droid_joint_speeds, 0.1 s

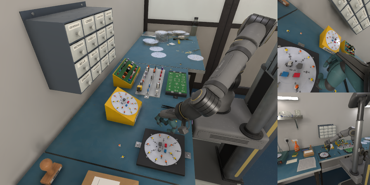R joints -96 17 -35 111 -31 62 112, 311 292 33, 0 0 -100, 84 -54 0, 12, tips 14 22 91, 14 57 92, 5 36 62. Torso joints 367. Base. Camera 325 704 488, 18 -80 -58, -97 -22 1

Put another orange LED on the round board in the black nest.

[0.23, -0.58, -0.25, 0.44, -0.46, -0.15, -0.22, 0.85, 0.000, 0.000, 0.000, 0.000, 0.000, 0.000, 0.000, 0.000, 0.000, 0.000, 0.000, 0.000, 0.00]
